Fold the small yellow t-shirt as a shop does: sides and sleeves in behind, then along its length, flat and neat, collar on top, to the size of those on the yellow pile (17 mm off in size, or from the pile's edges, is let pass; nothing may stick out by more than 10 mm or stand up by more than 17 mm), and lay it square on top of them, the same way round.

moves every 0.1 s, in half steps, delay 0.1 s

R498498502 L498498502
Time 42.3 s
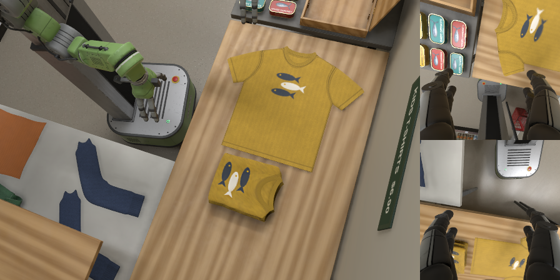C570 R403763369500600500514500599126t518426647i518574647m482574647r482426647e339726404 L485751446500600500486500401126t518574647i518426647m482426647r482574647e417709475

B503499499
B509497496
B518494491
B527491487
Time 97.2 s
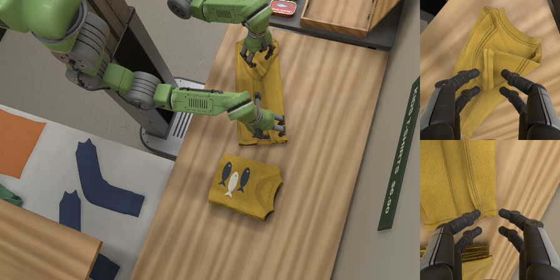C570 R498792346537593500593463501031t519476647i518523647m482524647r482476646e400740365 L488795418492600495584509553038t518527647i518473647m482473647r482527647e429755456

L502518502490500512500
L500520500492500512500
L498522500494500510500
L498524500494500508500
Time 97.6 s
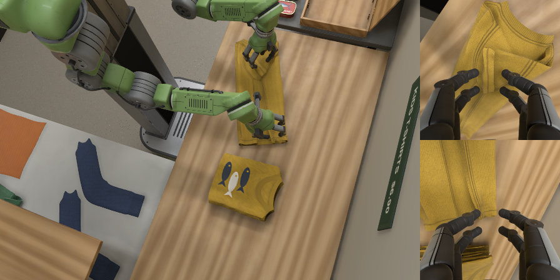C570 R498792346537593500593463501031t519476647i518523647m482524647r482476646e400740365 L488800417481598488583522551039t518528647i518472647m482473647r482527647e432755456

L498522500496500506500
L498516500
hold
L498500502498500500500
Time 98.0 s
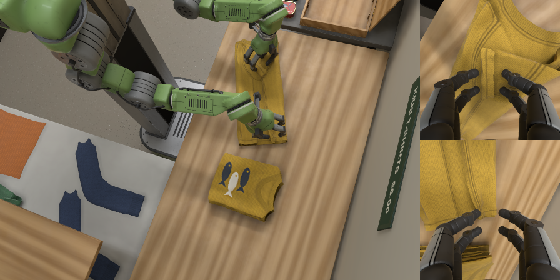C570 R498792346537593500593463501031t519476647i518523647m482524647r482476646e400740365 L488803417478597487582525551039t518528647i518472647m482473647r482527647e432756456

hold
hold
L496500498
L492502496
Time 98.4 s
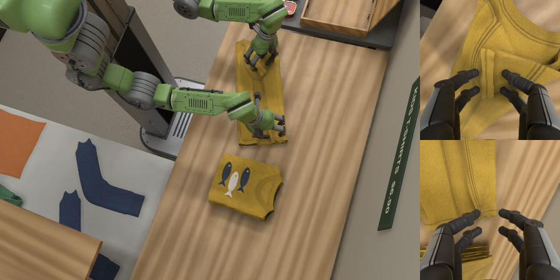C570 R498792346537593500593463501031t519476647i518523647m482524647r482476646e400740365 L488803417478597486582526551039t518528647i518472647m482473647r482527647e432756456

L488502494
L486502494
L486502492
L484500493
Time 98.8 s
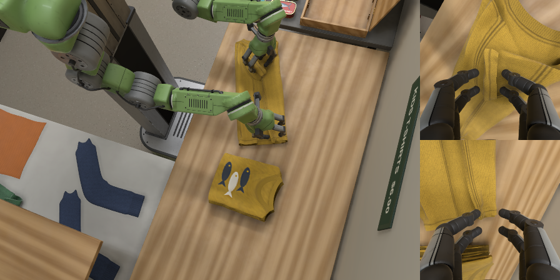C570 R498792346537593500593463501031t519476647i518523647m482524647r482476646e400740365 L486804416478597486582526551039t518528647i518472647m482473647r482527647e430756456

L482500491
L482500491
L482500491
L482500491
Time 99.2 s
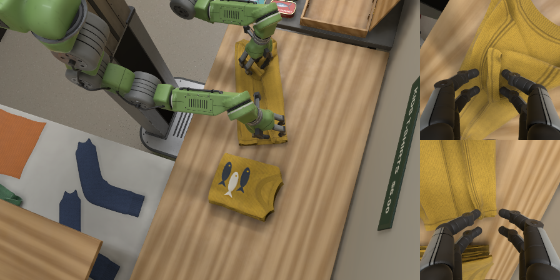C570 R498792346537593500593463501031t519476647i518523647m482524647r482476646e400740365 L483804414478597486582526551039t518528647i518472647m482473647r482527647e428757457

L484500491
L484498491
L482498491
L482498493
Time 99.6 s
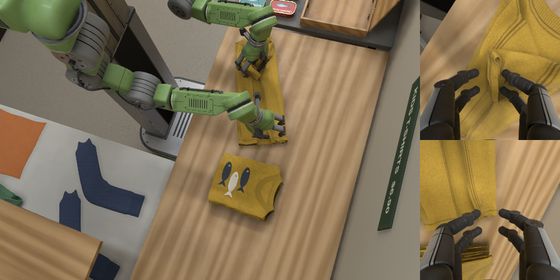C570 R498792346537593500593463501031t519476647i518523647m482524647r482476646e400740365 L479804411478597486582526551039t518528647i518472647m482473647r482527647e426757457

L482500493
L482500491
L484500491
L488498492
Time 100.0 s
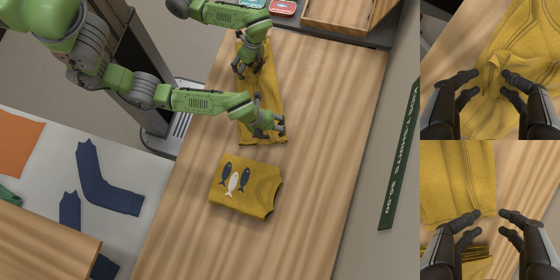C570 R498792346537593500593463501031t519476647i518523647m482524647r482476646e400740365 L476804410478597486582526551039t518528647i518472647m482473647r482527647e424757458

L490498494
L492500496
L494500498
hold
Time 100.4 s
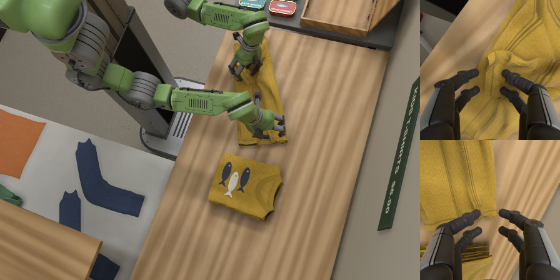C570 R498792346537593500593463501031t519476647i518523647m482524647r482476646e400740365 L474804408478597486582526551039t518528647i518472647m482473647r482527647e424757458

hold
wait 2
L500492502
L500484502
L502478504
